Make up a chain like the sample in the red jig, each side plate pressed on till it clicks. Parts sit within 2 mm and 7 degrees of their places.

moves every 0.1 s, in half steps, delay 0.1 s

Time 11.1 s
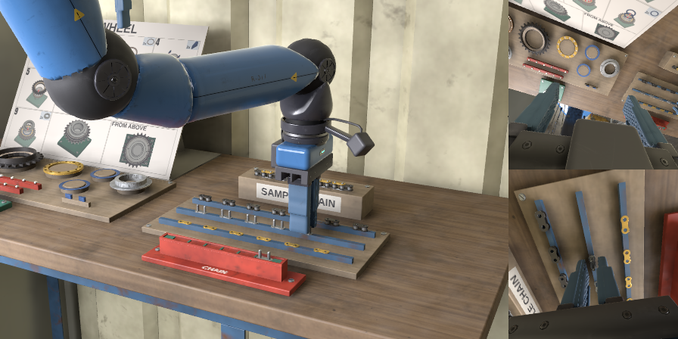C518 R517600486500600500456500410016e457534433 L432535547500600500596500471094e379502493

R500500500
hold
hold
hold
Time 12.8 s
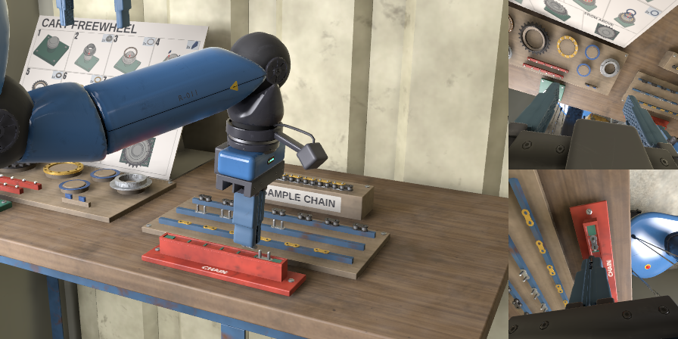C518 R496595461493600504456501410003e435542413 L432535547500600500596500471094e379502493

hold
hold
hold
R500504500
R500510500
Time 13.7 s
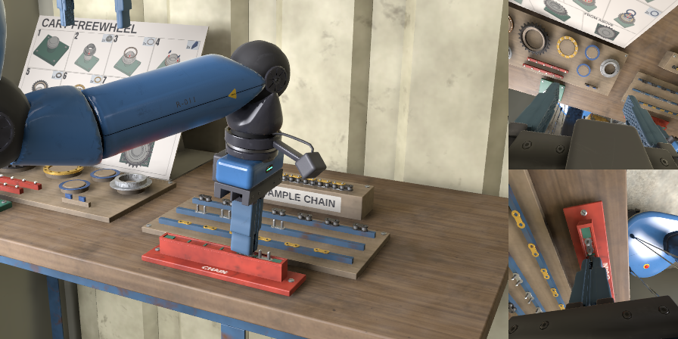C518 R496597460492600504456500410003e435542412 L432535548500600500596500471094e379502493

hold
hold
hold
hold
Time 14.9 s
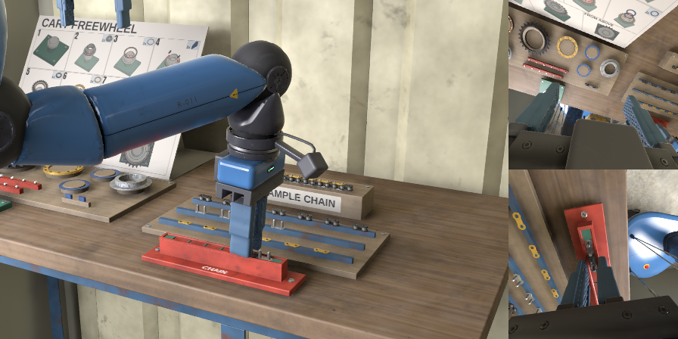C518 R497597460492600504456500410016e435542413 L432535548500600500596500471094e379502493

R510480533498502497500
R520492564498502494500
R527500586498502494500
R530506596498502494500
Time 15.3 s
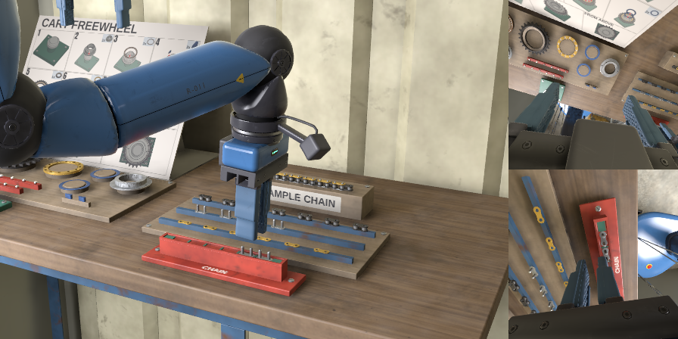C518 R499593467495600503455500411016e439541416 L432535547500600500596500471094e379502493

R529512594498500494500
R525514583498500494500
R518512555499502496500
R510508528500502497500
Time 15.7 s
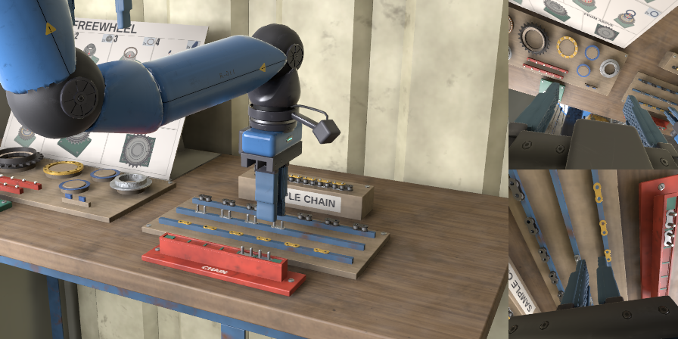C518 R506595487499600500454500411016e450537430 L432535548500600500596500471094e379502493

R503502510
R500498503
hold
hold
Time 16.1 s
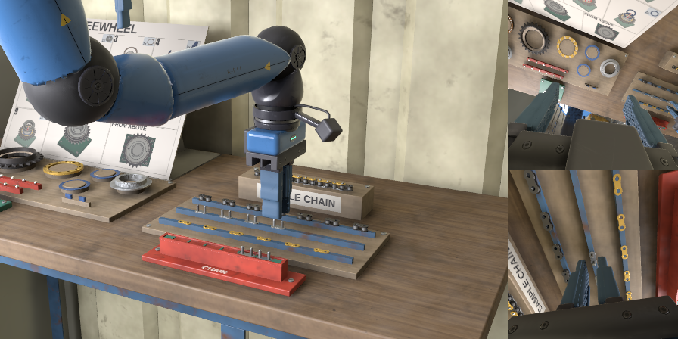C518 R507596491500600500454500411016e452536433 L432535547500600500596500471094e379502493

R500512500500498500500
R500522500500496500500
R499518498
R499508498
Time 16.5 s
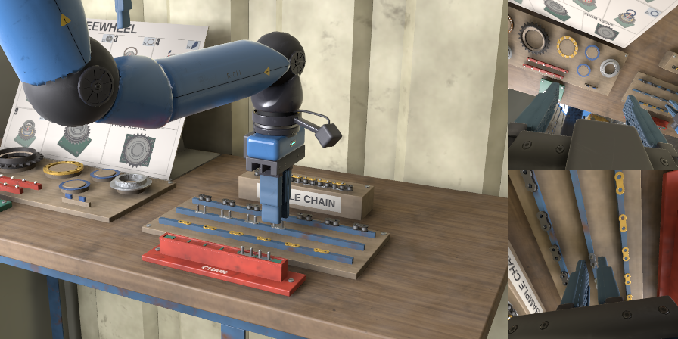C518 R507599491500600500455500411016e452536433 L432535548500600500596500471094e379502493

hold
hold
R500500500500500500484
hold
hold
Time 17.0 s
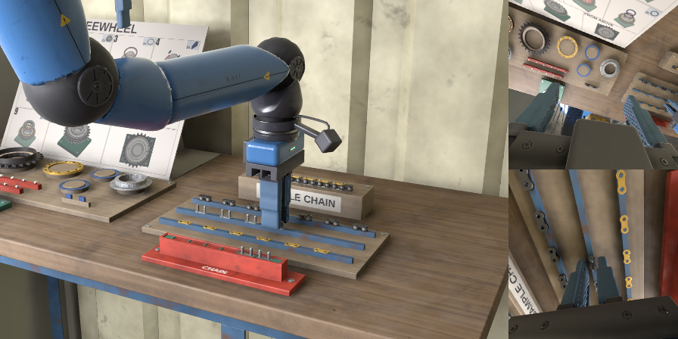C518 R507600491500600500455500411016e452536433 L432535547500600500596500471094e379502493

R500498500
hold
hold
hold
hold
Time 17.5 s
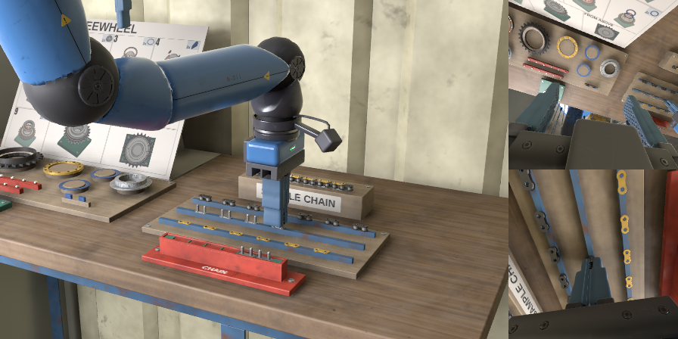C518 R507600491500600500455500411003e452536433 L432535547500600500596500471094e379502493

R500486500
R498474494
R484472470501500502500
R467478442501500504500
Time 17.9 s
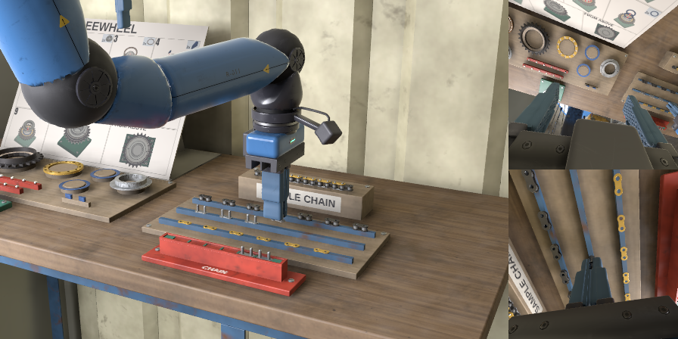C518 R506597490500600501455501411003e451536432 L432535548500600500596500471094e379502493

R454484422502498506500
R448490411503500508500
R449500413503500508500
R458506424502500506500
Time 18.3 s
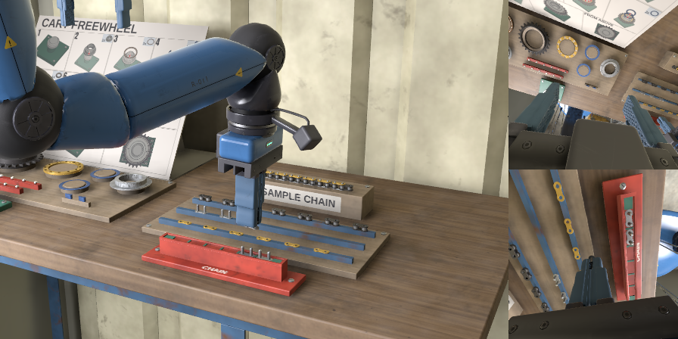C518 R496593473496600503455501411003e441541419 L432535547500600500596500471094e379502494

R470508450499500506500
R483506472
R494504489
R500502497500500500500
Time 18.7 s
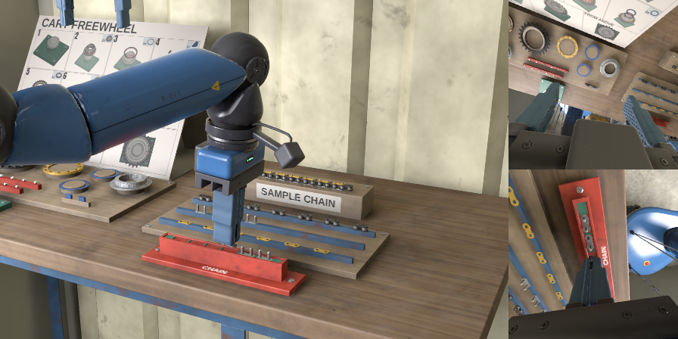C518 R490595463493600504455500410003e432542411 L432535547500600500596500471094e379502493

hold
hold
R499504498
R500510500
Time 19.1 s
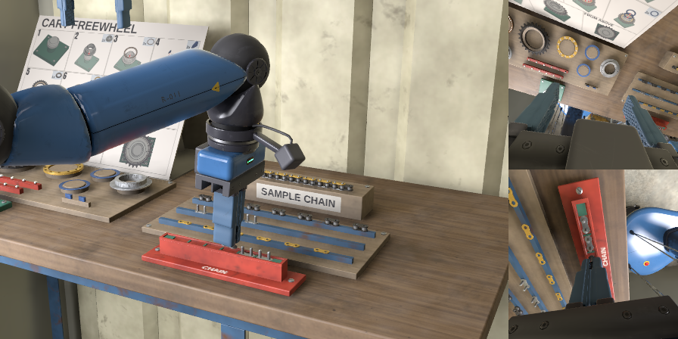C518 R490595463493600504455500410003e432542411 L432535548500600500596500471094e379502493

R500510500
hold
R502500499
R503500498500500500513
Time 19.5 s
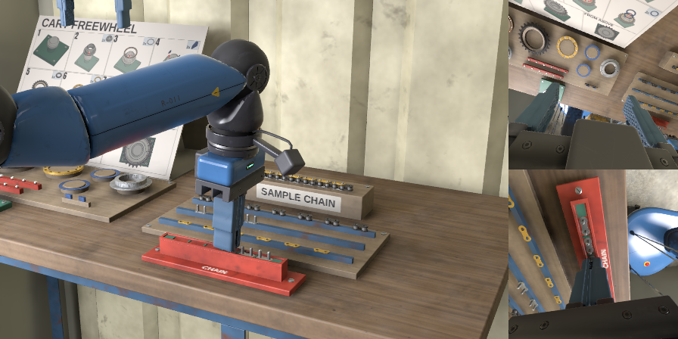C518 R490597463493600504455500410003e432542411 L432535548500600500596500471094e379502493

hold
hold
hold
hold
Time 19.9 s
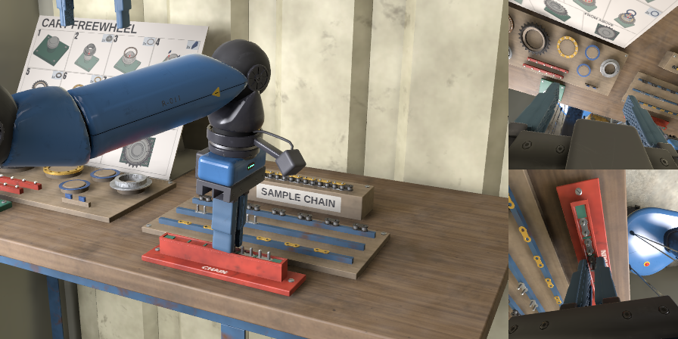C518 R491597462493600504455500410016e432542411 L432535548500600500596500471094e379502493

hold
hold
hold
R500486500
R501474504
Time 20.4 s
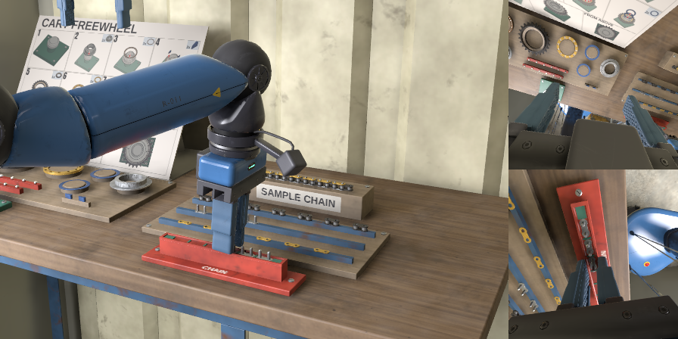C518 R491597462493600504455500410016e432542411 L432535547500600500596500471094e379502493

R504478525499500498500
R508490549
R512498567499502496500
R514502576498502494500
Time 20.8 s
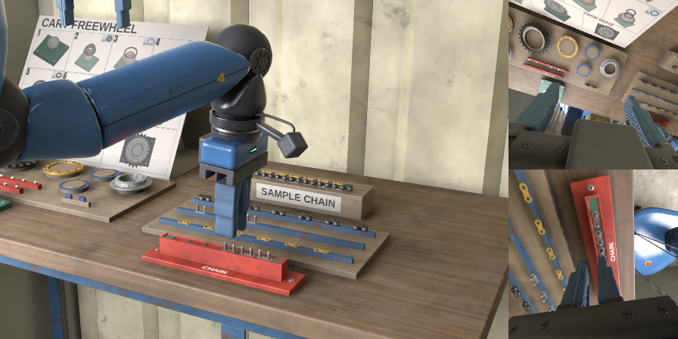C518 R492593468493600503455500410016e435542414 L432535547500600500596500471094e379502493

R513506581498500494500
R512508580498502494500
R511510573499502496500
R511512563499500496500
